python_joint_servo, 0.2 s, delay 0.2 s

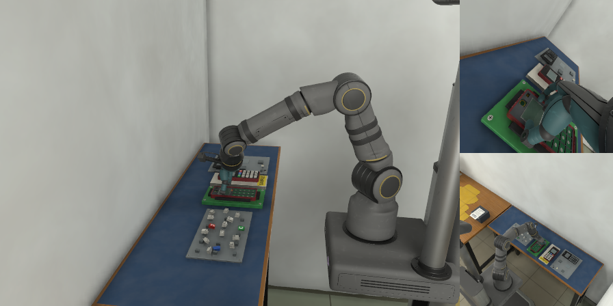R joints -30 17 -22 104 -31 60 115, 486 -17 22, 14 9 -99, 4 -100 -9, 26, tips 13 12 91, 14 64 91, 5 37 57. Torso joints 400. Base. Camera 277 1026 538, 17 -92 -35, -98 -18 0
arm.servo_j([-0.520, 0.299, -0.388, 1.823, -0.535, 1.047, 2.015])
arm.gripper.move(0.026)
arm.move_thumb(0.013, 0.012, 0.091)
arm.move_index(0.014, 0.064, 0.091)
arm.move_middle(0.005, 0.037, 0.057)
torso.move(0.400)
base.move(0.000, 0.000, 0.000)

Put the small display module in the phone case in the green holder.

arm.servo_j([-0.519, 0.299, -0.388, 1.823, -0.534, 1.046, 2.014])
arm.gripper.move(0.030)
arm.move_thumb(0.012, 0.010, 0.091)
arm.move_index(0.013, 0.070, 0.091)
